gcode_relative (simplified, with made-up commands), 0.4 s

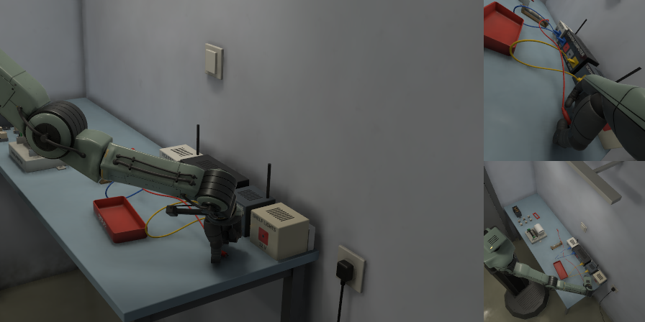R 504 470 0, 0 9 -100, -61 79 7, 18, tips 22 30 129, 23 81 131, 8 53 88, -14 49 78. Base. Camera 1444 -470 747, -64 68 -36, 72 69 4

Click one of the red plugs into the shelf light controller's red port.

G91 G1 X0.2 Y0.8 Z4.3 A0.0 B0.0 C0.0 S16.4
